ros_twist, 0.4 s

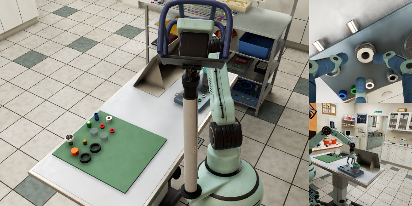R 508 -213 95, 0 0 -100, -57 -82 0, 45, tips 0 -31 146, 27 15 146, -26 16 146. Base. Camera -721 733 1225, 67 -37 -64, -49 -87 0

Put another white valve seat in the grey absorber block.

twist: {linear: {x: -0.072, y: 0.216, z: 0.019}, angular: {x: 0.00, y: -0.01, z: 0.19}}
gripper: {position: 0.047}
thumb: {thumb_x: 0.000, thumb_y: 0.000, thumb_z: 0.000}
index: {index_x: 0.000, index_y: 0.000, index_z: 0.000}
middle: {middle_x: 0.000, middle_y: 0.000, middle_z: 0.000}
cmd_vel: {linear: {x: 0.000, y: 0.000}, angular: {z: 0.000}}
